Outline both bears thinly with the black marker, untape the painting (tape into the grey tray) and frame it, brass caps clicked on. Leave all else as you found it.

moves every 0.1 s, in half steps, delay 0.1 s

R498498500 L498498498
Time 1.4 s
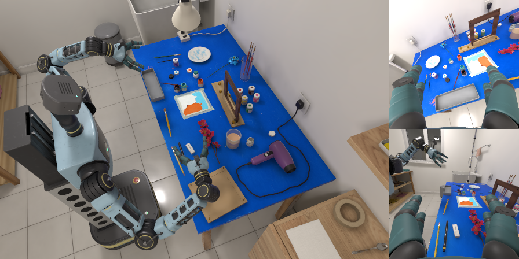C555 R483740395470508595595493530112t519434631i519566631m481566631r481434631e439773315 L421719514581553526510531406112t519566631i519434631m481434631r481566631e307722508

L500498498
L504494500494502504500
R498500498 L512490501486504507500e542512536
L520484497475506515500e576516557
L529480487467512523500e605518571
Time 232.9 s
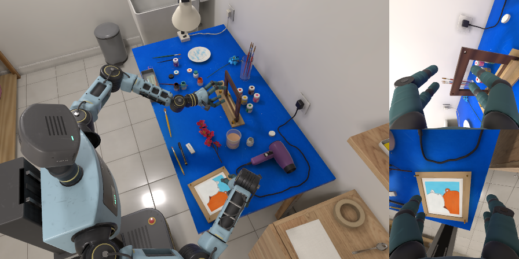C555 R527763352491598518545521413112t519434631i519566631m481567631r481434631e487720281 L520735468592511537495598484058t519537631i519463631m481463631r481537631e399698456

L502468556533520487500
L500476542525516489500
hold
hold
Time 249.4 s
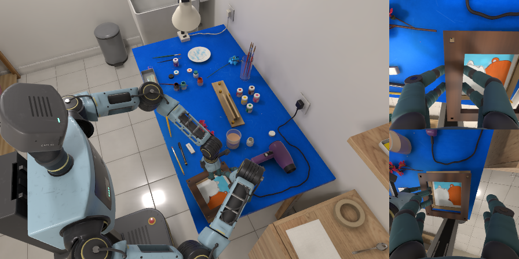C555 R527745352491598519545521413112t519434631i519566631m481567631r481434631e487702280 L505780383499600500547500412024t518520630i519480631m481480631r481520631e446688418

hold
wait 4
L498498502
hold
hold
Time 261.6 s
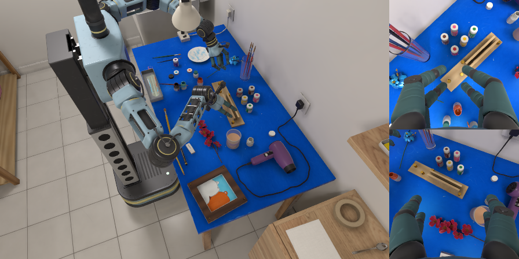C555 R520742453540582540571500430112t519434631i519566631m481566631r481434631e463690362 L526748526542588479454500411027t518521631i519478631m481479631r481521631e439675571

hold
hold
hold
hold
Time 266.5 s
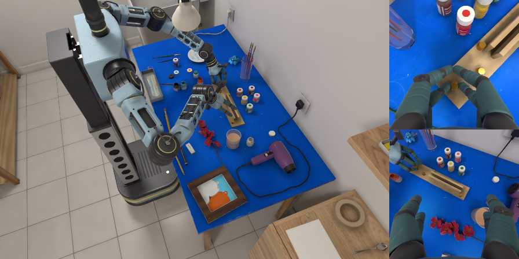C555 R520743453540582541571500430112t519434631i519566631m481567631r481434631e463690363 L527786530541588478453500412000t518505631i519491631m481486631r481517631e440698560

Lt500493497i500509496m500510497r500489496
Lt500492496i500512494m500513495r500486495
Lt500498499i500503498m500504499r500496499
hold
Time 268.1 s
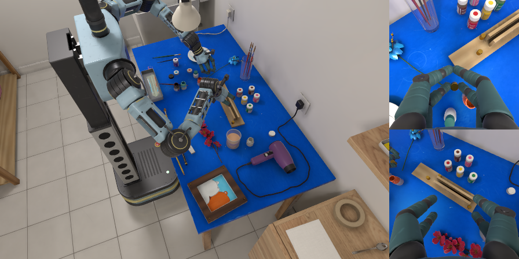C555 R525751472535584541577500436056t519466631i519538631m481539631r481462631e471707381 L507770544550585485470501405000t518504630i519491630m481487631r481515631e423684585

R514526555498492502500t500512500i500488500m500488500r500512500 L403458564498478494500e395476557
R516524555498492502500t500505500i500488500m500488500r500512500 L403458564498478496500
R516524555t500505500i500493500m500489500r500507500 L403460564498480496500t500497499
R516524555498494500500t500503500i500494500m500494500r500506500 L407460562498480496500
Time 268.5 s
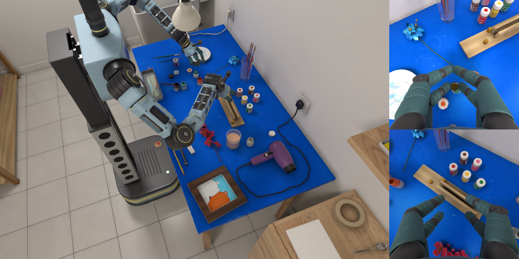C555 R528756481531585542580500440034t519476631i519526631m481526631r481474632e475711390 L492763555554583491482500402000t518504630i519491630m481487631r481515631e404680594

R516524553498492500500t500504499i500495499m500495499r500506499 L415464556498482496500
R514526553498492500500t500513495i500480493m500482493r500520493 L428470549498484496500
R516524553498492502500t500501500i500498500m500498500r500502500 L453480532t500498499
R516526555498492502500t500497501m500502501
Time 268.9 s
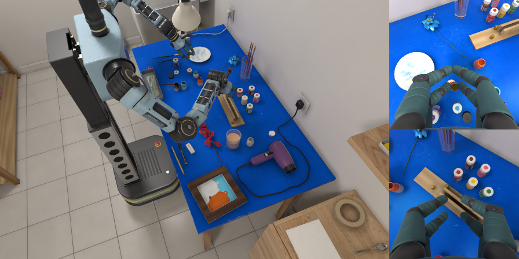C555 R531760490529586542582500443013t519485629i519514628m481514628r481486629e477714400 L479758563557582495492500400000t518504630i519491630m481487631r481515631e388678597

R516524555498492502500 L492496504500498500500
R516526553498492500500
R516524553498494500500r500498500
R514524551498494500500 Lt500499499
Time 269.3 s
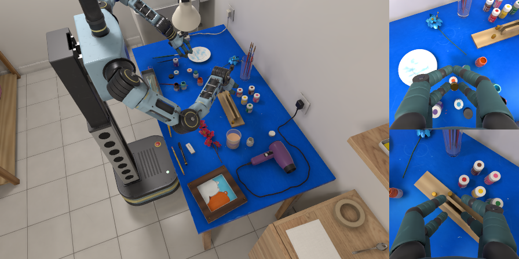C555 R534765499526587542585500447026t519478631i519521631m481521631r481479631e479714411 L479758564557582495492500400000t518504630i519491630m481487631r481515631e386677597

R514524549498494502500 Li500503499
R512526543498494502500
R510526538498494500500
R509528530 Lt500498500
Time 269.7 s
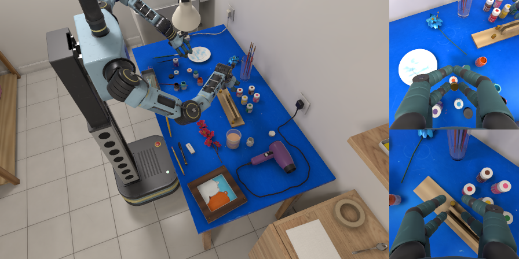C555 R536769507523588541587500450026t519478631i519521631m481521631r481479631e480714421 L479758564557582495492500400000t518505630i519491630m481487631r481515631e386677597

R507528524500496500500
R505528516 Li500504499
R502528510500498500500 Lt500497499
R500526504
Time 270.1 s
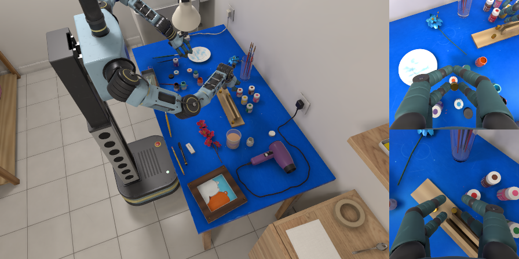C555 R537774511522588541588500452026t519478631i519521631m481521631r481479631e480714427 L479758564557582495492500400000t518504631i519491631m481487631r481515631e386677597

R498518500
Lt500498499
hold
Li500503498
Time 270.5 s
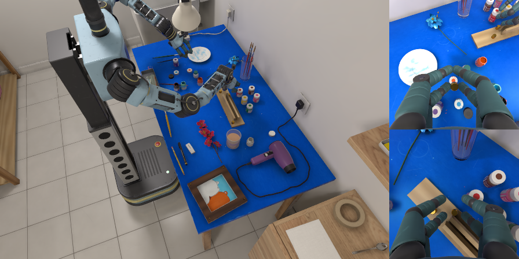C555 R537777511523588541588500452026t519478631i519521631m481521631r481479631e479714428 L479758564557582495492500400000t518504630i519491630m481487631r481515631e386677597

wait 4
R500498496 L498498496
hold
hold
R500498496
hold
hold
hold
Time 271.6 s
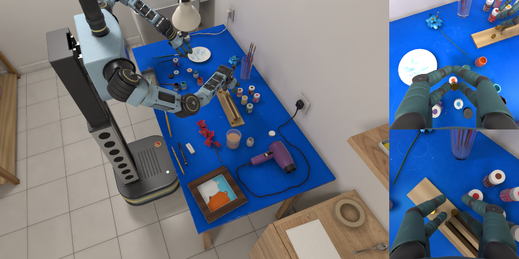C555 R537776511523588541588500452026t519478631i519521631m481521631r481479631e479714428 L478758564557582495492500400000t518504630i519491630m481487631r481515631e386677597

hold
Li500504499
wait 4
R498514498
R500528500
R500540500
R500540500 L500498498
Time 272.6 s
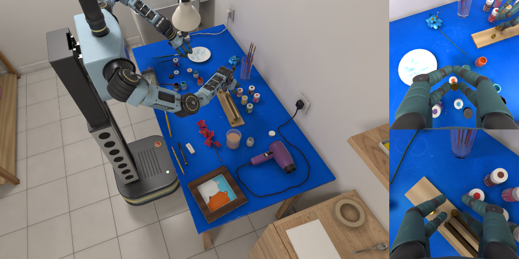C555 R538780511522588541588500452026t519478631i519521631m481521631r481479631e479714430 L478758564557582495492500400000t518504630i519491630m481487631r481515631e386677597

R500536498
R498530498
hold
R498508498
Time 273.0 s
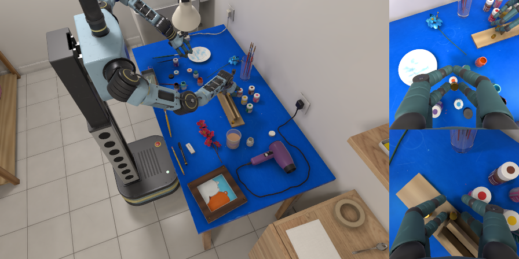C555 R538786512522588541588500452026t519478631i519521631m481521631r481479631e477715433 L479758564557582495492500400000t518504630i519491630m481487631r481515631e386677597

hold
Rt500505500i500495500m500495500r500505500
hold
Ri500495500m500495500
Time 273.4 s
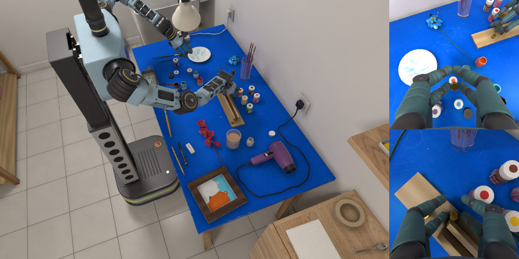C555 R538786512523588541588500452020t519482631i519518631m481518631r481481631e477715433 L479758564557582495492500400000t518504630i519491630m481487631r481515631e386677597

Rt500505500i500495500m500495500r500505500 Lt500499499
Rt500505500i500495500m500495500r500505500
Ri500495500m500495500r500505500
Rt500505500i500495500m500498500r500505500
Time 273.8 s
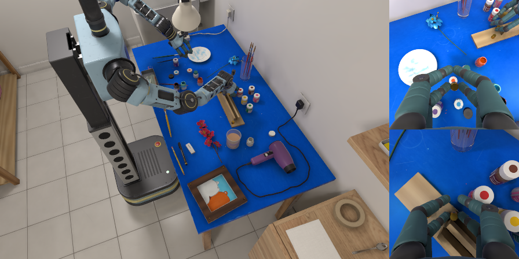C555 R538786512522588541588500452009t519487631i519513631m481514631r481484631e477715433 L479758564557582495492500400000t518505630i519491630m481487631r481515631e386677597

Rt500505500i500495500m500500499r500501500
Rt500505500i500495500m500500499r500500499
Rt500505500i500495500
Rt500501500i500499499m500498499r500504499
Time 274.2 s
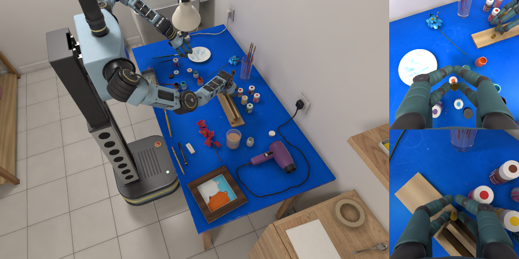C555 R538786512522588541588500452000t519493631i519507631m481515631r481484631e477715433 L479758564557582495492500400000t518505630i519491630m481487631r481515631e387677597

Rt500502498i500495497m500493498r500509498
Rt500505497i500490495m500488496r500514496
Rt500507496i500488494m500486495r500515494
Rt500501500i500497499m500495499r500505498
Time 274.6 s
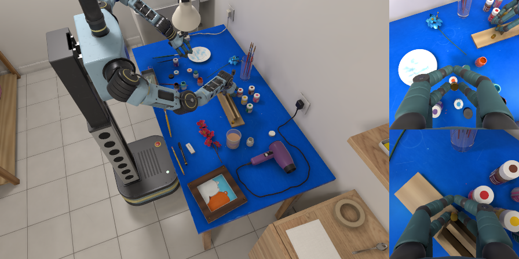C555 R538786512523588541588500452000t519494630i519505630m481513631r481486631e477715433 L479758564557582495492500400000t518505630i519491630m481487631r481515631e386677597

Ri500498499r500505498 Lt500497499
hold
hold
hold
Lt500498499
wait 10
Li500503498
Li500503498
Li500503498
R498494498 L499500484500504500500i500503499
R498478498e511492488 L496504448502514502500
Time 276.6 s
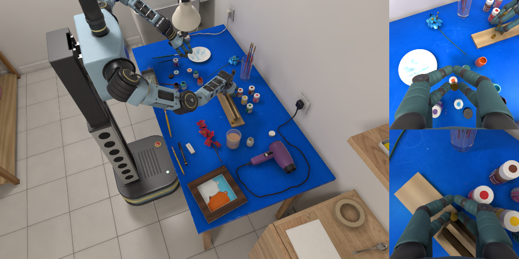C555 R538786512523588541588500452000t519493631i519506630m481513631r481486631e477715433 L479758564557582495492500400000t518504630i519491630m481487631r481515631e387677597

R500456498m500495498 L494506412502524504500
R500432498 L491508387504530506500e558508495
R498416496 L489508377504532508500
R498400498 L489508377504532508500
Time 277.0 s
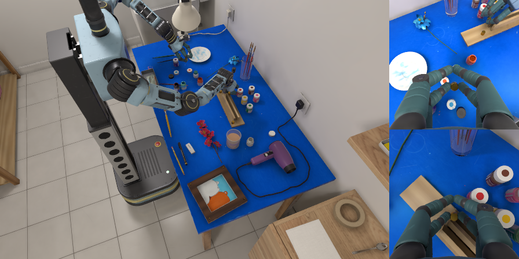C555 R538779512523588541588500452000t519493631i519506630m481514631r481486631e480713428 L478759550554583489480501402000t518504630i519491630m481487631r481515631e394679596

R498388498 L491508377502532508500
R498382498 L491508377502532508500
R498384498 L491508377502532506500e589512470
R498394500 L491508381502532506500e588514464
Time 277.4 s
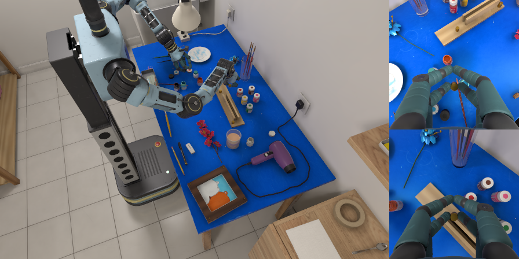C555 R538761511523588541588499452000t519493631i519506630m481514631r481486631e483710424 L477761530548586482463501407000t518504630i519491630m481487631r481515631e407682593

R498414498 L491508387502532506500e584512462
R498446500 L492508400502528506500e574516459
L494506418502522504500e562510465
L494502448e539506476
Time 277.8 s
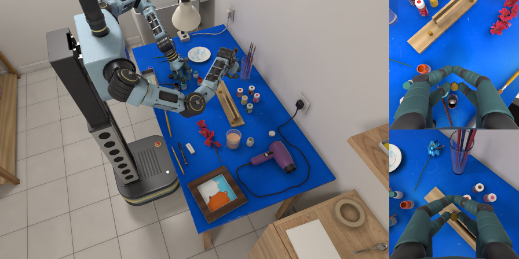C555 R538748511523588541588500452000t519493631i519506630m481514631r481486631e485707423 L475762512541588475447501415000t518504630i519491630m481487631r481515631e420684587

L495500476500506502500e519502487
hold
hold
Li500504499
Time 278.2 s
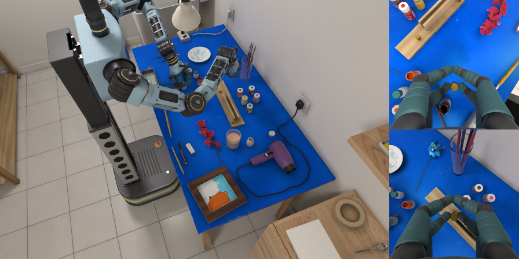C555 R538748511523588541588500452000t519493631i519506630m481514631r481486631e485706423 L475763508539588474444500417000t518504630i519491630m481487631r481515631e422684585

R498498498
hold
hold
B500497496
B499489487
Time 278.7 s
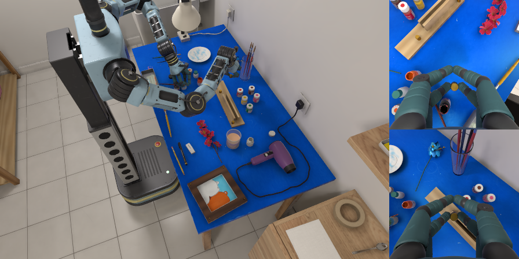C555 R538748511523588541588500452000t519493631i519506630m481514631r481486631e485706423 L475763507539588473444500417000t518504630i519491630m481487631r481515631e423684585

B498477474
B497465460
B496455448
B494447438
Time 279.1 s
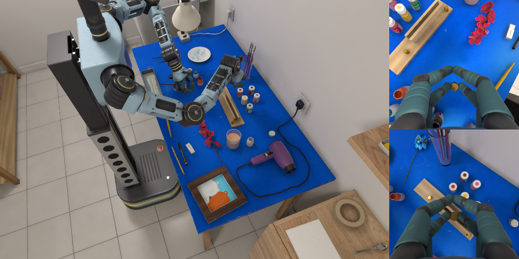C555 R545748483527588538582500443000t519493631i519506630m481514631r481486631e483706400 L482763486536588469435500424000t518504630i519491630m481487631r481515631e438685568

B493441430
B492436424
B491434421
B491433421
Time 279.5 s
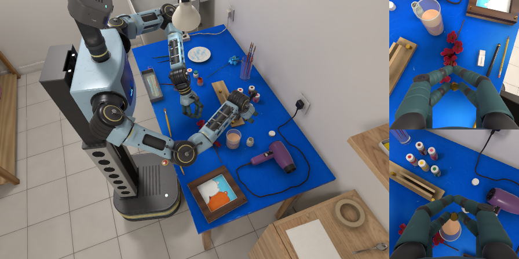C555 R550748424534588532568500427000t519493631i519506630m481514631r481486631e472706356 L489763440528588463421500439000t518504630i519491630m481487631r481515631e463684530

B491435423
Li500503498 B492438427
B493445434
Li500503499 B495453444
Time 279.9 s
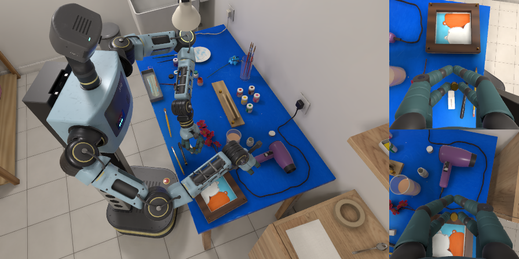C555 R542748365541588524551500414000t519493631i519506630m481514631r481486631e452706316 L486763394520588458410500457000t518504630i519491630m481487631r481515631e480684488

B496462455
B497472467
B499483481
hold
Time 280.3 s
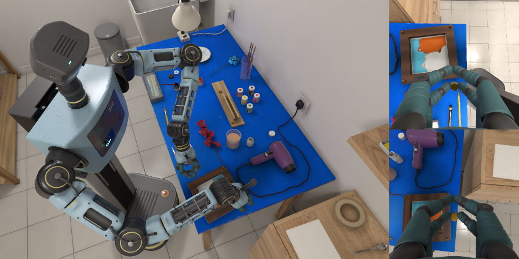C555 R533748338543588520542500409000t519493631i519506630m481514631r481486631e439706299 L481763372516588456406500467000t518504630i519491630m481487631r481515631e485684467

hold
hold
hold
hold
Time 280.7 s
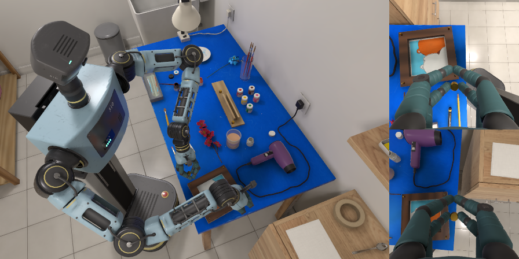C555 R534748339543588519542500409000t519493631i519506630m481514631r481486631e439706298 L481763373515588456406500467000t518504630i519491630m481487631r481515631e485684466

hold
hold
hold
hold
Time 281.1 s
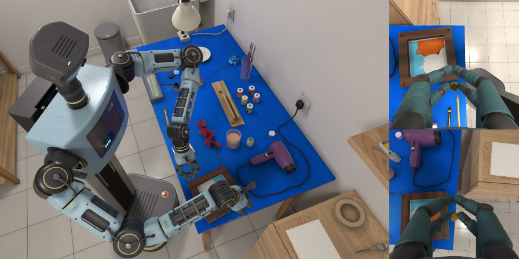C555 R534748338543588520542500409000t519493631i519506630m481514631r481486631e439706298 L481763373516588456406500467000t518504630i519491630m481487631r481515631e485684466

hold
L496528502
L496556502
L496572504
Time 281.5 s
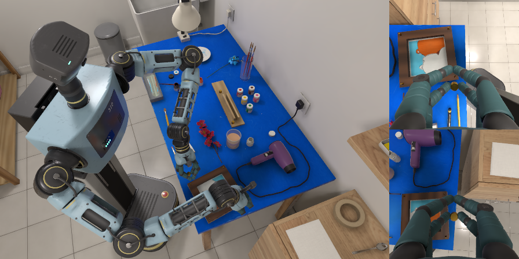C555 R534748338543588520542500409000t519493631i519506630m481514631r481486631e439706298 L481766373515588456406500467000t518504630i519491630m481487631r481515631e484687466

L496564504
L496542502
hold
hold
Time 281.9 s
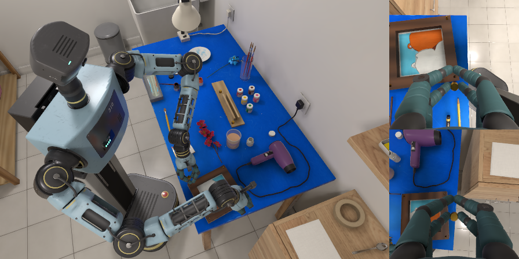C555 R534748338543588520542500409000t519493631i519506630m481514631r481486631e439706298 L481775373515588456406500467000t518504630i519491630m481487631r481515631e483692465

hold
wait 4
L500506492500500502500e507496486
L503512484502500504500
L505518478502500504500
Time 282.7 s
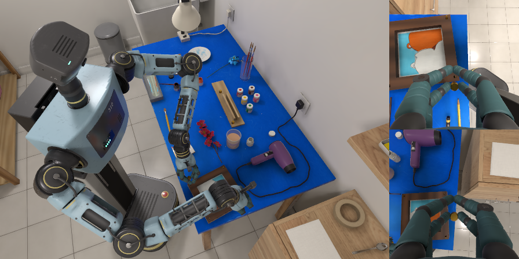C555 R534748338543588519542500409000t519493631i519506630m481514631r481486631e439706298 L481776372515588456406499467000t518504630i519491630m481487631r481515631e484692463

L505520478502500504500
L503522484
L500520492
hold
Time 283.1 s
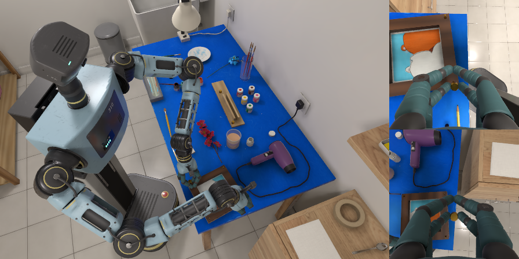C555 R534748338543588520542500409000t519493631i519506630m481514631r481486631e439706298 L482779369513589457406498467000t518504630i519491630m481487631r481515631e484693459

L498506500
hold
hold
hold
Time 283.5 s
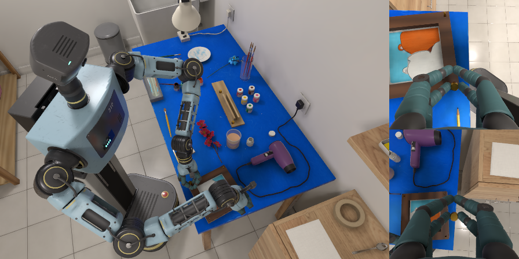C555 R534748338543588520542500409000t519493631i519506630m481514631r481486631e439706298 L482780369513589457406497467000t518504630i519491630m481487631r481515631e484694459

L498502500
L498504500
L498508500
L498508500
L498508500
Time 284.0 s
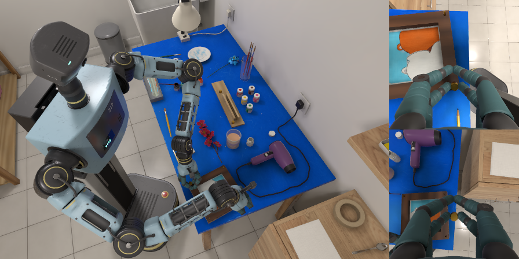C555 R534748338543588520542500409000t519493631i519506630m481514631r481486631e439706298 L482782369513589457406497467000t518504630i519491630m481487631r481515631e484695459

L498508500
L498510500
L498510500
L498508502
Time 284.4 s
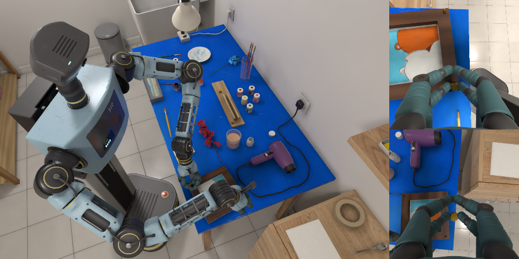C555 R534748338543588520542500409000t519493631i519506630m481514631r481486631e439706298 L482783369513589456406497467000t518504630i519491630m481487631r481515631e484696458

hold
L498504502i500504499
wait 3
L498500500t500499500i500502499m500503499
L498496500t500506501i500497500m500499500r500500499
L498496500500500502500t500513501i500491500m500495500r500503500
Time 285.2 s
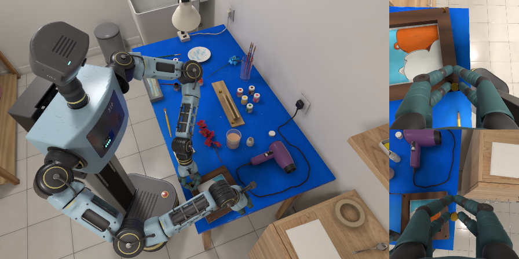C555 R534748338543588520542500409000t519493631i519506630m481514631r481486631e439706298 L482784369513589457406498467000t518506631i519491631m481487631r481515631e484696458

L498494500502500502500t500514500i500490500m500494500r500504500
L498490498514500505500t500510500m500494500r500504500
L498484496526500507500
L498478492536500510500m500498500r500501500
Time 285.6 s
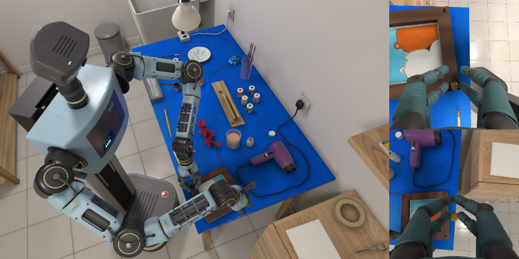C555 R534748338543588519542500409000t519493631i519506630m481514631r481486631e439706298 L482782369511592462406497467022t518519631i519482631m481481631r481519631e485694455

L500478490540500510500
L500484492542500510500e516472421
L498492494540500510500e509480424
L498498496528500507500e504486444
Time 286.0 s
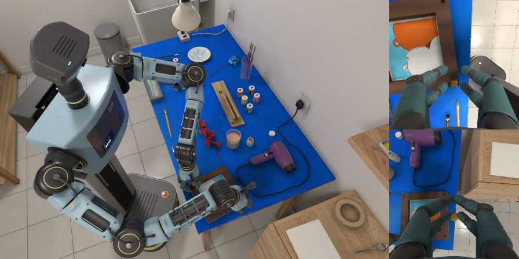C555 R534748338543588520542500409000t519493631i519506630m481514631r481486631e439707298 L482780368506598483406500466023t518520631i519481631m481480631r481520631e488689444

L498500498516500505500
hold
hold
hold
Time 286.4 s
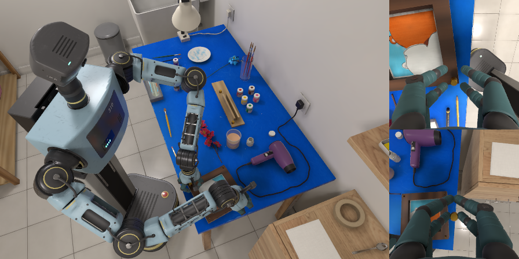C555 R534748338543588520542500409000t519493631i519506630m481514631r481486631e439706298 L482780368503599490406500466023t518520631i519481631m481480631r481520631e488688440

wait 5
L498500502
L498502502t500495500i500504500m500504500r500495500
hold
Lt500495500i500504500r500495500
